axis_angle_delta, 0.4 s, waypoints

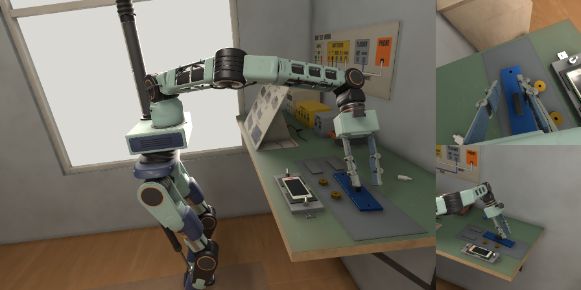R 606 -386 68, -5 -55 -83, -100 9 0, 40. Base. Camera 232 -957 436, -2 93 -36, 99 -3 -12

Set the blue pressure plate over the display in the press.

position: -0.1 1.8 0.6; rotation: 0.88 0.48 0.00 0.7
base: 0.0 0.0 0.0
